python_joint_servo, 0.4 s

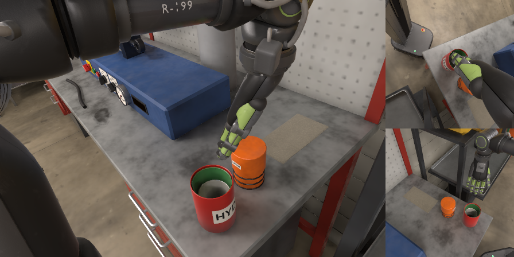R joints 169 -14 -54 101 18 -85 -121, 289 -374 266, -24 -52 -82, 33 75 -57, 24, tips 53 94 69, 29 131 87, 5 138 94, -18 132 88, -41 113 77. Torso joints 756. Camera 8 -328 539, 77 18 -62, 12 -98 -14
arm.servo_j([2.948, -0.237, -0.946, 1.762, 0.321, -1.489, -2.120])
arm.gripper.move(0.024)
arm.move_thumb(0.053, 0.094, 0.069)
arm.move_index(0.029, 0.131, 0.087)
arm.move_middle(0.005, 0.138, 0.094)
arm.move_ring(-0.018, 0.132, 0.088)
arm.move_little(-0.041, 0.113, 0.077)
torso.move(0.756)

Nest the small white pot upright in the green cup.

finish()
